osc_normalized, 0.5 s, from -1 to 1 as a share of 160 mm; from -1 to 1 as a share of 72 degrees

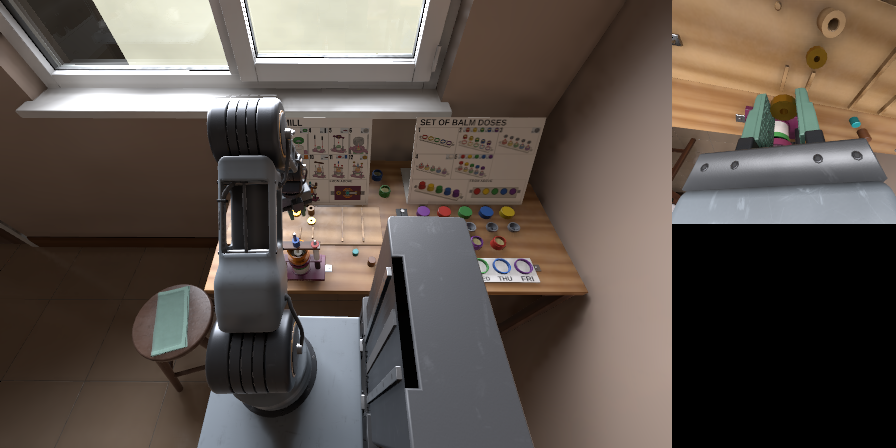R 78 -461 838, 0 -1 -100, -91 -42 0, 27. Base. Head -89 54. Camera -59 94 1547, 1 -58 -81, -100 -2 0

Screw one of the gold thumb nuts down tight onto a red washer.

[-0.221, 0.446, 0.490, 0.004, 0.001, 0.458, 0.64, 0.000, 0.000, 0.000, 0.000, 0.000]
